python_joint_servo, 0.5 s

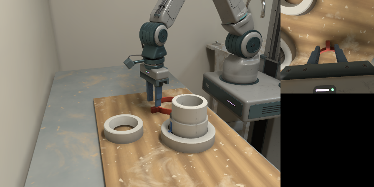R joints -6 28 19 111 -14 43 18, 496 169 60, 0 -1 -100, 27 -96 1, 40. Torso joints 504. Base. Camera 703 919 416, -19 -90 -39, -97 22 -3
arm.servo_j([-0.103, 0.486, 0.337, 1.936, -0.237, 0.758, 0.306])
arm.gripper.move(0.040)
torso.move(0.504)
base.move(0.000, 0.000, 0.000)

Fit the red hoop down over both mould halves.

arm.servo_j([-0.120, 0.540, 0.312, 1.958, -0.264, 0.683, 0.326])
